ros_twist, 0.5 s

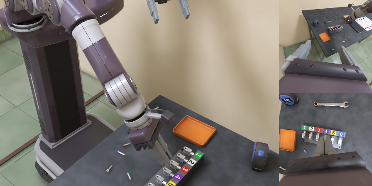R 714 -224 898, 46 21 -86, 42 -91 0, 7. L 432 122 1074, 74 -42 -52, -49 -87 0, 94. Camera 1119 -723 1627, -55 55 -63, 72 70 -1

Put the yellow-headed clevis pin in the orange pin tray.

right_twist: {linear: {x: -0.043, y: 0.212, z: 0.009}, angular: {x: 0.05, y: -0.15, z: -0.16}}
right_gripper: {position: 0.000}
left_twist: {linear: {x: 0.000, y: 0.001, z: 0.000}, angular: {x: 0.00, y: 0.00, z: 0.00}}
left_gripper: {position: 0.094}
